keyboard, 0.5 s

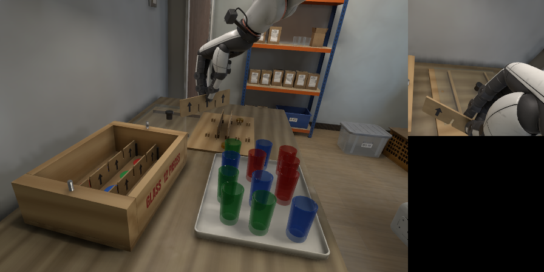R 21 189 703, -13 99 -4, -64 -6 76, 0, tips 21 57 177, 33 76 178, 8 77 178, -14 61 79, -31 59 72. Base. Camera 376, 2 42 91, 100 -6 0

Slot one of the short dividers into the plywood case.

> a60 r1 s48 e14
